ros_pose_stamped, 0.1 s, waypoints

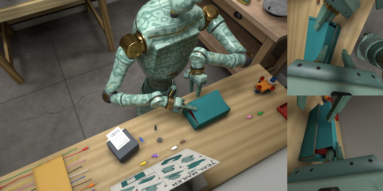R 456 -77 93, 57 78 -25, 34 5 94, 6. L 377 -21 108, 37 -17 -91, -93 -4 -37, 45. Base. Camera 791 -535 1027, -48 24 -84, 47 88 -2
right_pose: {position: {x: 0.4559, y: -0.0771, z: 0.0927}, orientation: {x: 0.338, y: 0.714, z: 0.603, w: 0.116}}
right_gripper: {position: 0.0059}
left_pose: {position: {x: 0.3772, y: -0.0206, z: 0.1080}, orientation: {x: -0.695, y: 0.688, z: -0.196, w: 0.070}}
left_gripper: {position: 0.0454}
base: {forward: 0.0000, left: 0.0000, turn_left: 0.000}

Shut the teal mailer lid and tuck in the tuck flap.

right_pose: {position: {x: 0.4556, y: -0.0766, z: 0.0910}, orientation: {x: 0.343, y: 0.714, z: 0.600, w: 0.112}}
right_gripper: {position: 0.0001}
left_pose: {position: {x: 0.4060, y: 0.0006, z: 0.1172}, orientation: {x: -0.698, y: 0.691, z: -0.181, w: 0.063}}
base: {forward: 0.0001, left: 0.0004, turn_left: -0.001}
